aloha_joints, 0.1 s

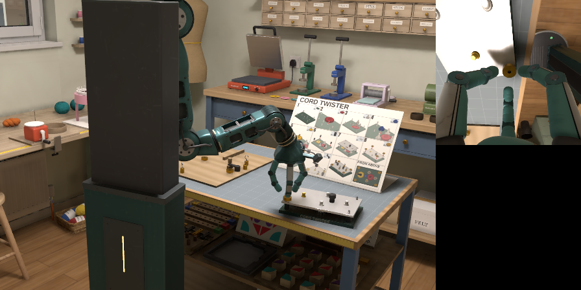R joints 55 -1 112 10 -72 165, 298 -283 76, 0 -1 -100, -77 64 0, 38, tips 0 -27 152, 24 14 153, -23 14 152. Torso joints 812. Base. Camera -1104 -643 651, 88 37 -29, 40 -92 2
[0.962, -0.013, 1.956, 0.175, -1.262, 2.879, 0.25, 0.000, -0.027, 0.152, 0.024, 0.014, 0.153, -0.023, 0.014, 0.152, 0.812, 0.000, 0.000, 0.000]

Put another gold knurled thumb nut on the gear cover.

[0.891, -0.003, 2.049, 0.195, -1.376, 2.871, 0.26, 0.000, -0.027, 0.152, 0.024, 0.013, 0.152, -0.023, 0.014, 0.152, 0.812, 0.000, 0.000, 0.000]
